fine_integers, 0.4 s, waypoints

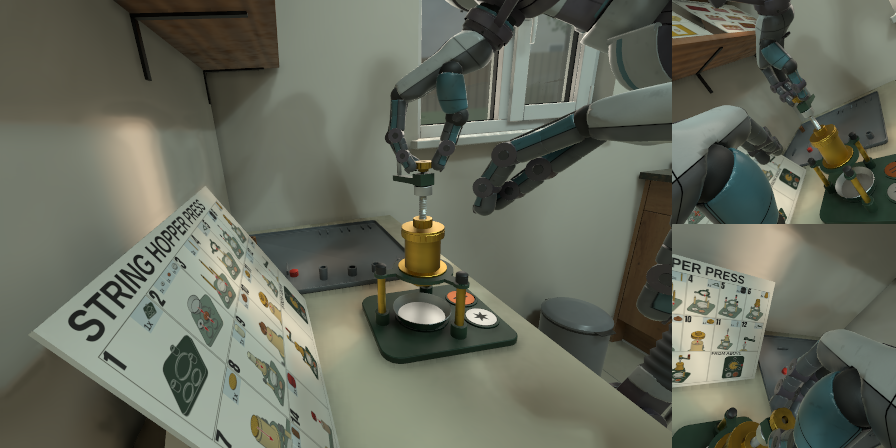R 594 -28 290, 1 1 -100, 86 -52 0, 18, tips 21 38 152, 34 77 155, 9 77 154. L 535 192 234, 26 -36 -90, -51 73 -44, 119, tips 21 14 152, 30 -130 154, 6 -130 154. Base. Camera 742 435 344, -1 -95 -30, -100 4 -7
59360,-2799,29032,-27300,-15419,-264,1793,2063,3829,15247,3449,7651,15475,875,7672,15410,53544,19206,23444,-8820,27931,-6530,11900,2136,1355,15192,2993,-12973,15355,581,-13026,15444,0,0,0

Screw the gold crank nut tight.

59402,-2669,29001,-30784,-6538,-33,333,2314,4992,14912,3293,6916,15262,826,7200,15173,53554,19184,23478,-8814,27923,-6550,11900,2134,1349,15194,2996,-12957,15361,582,-13008,15449,9,11,3
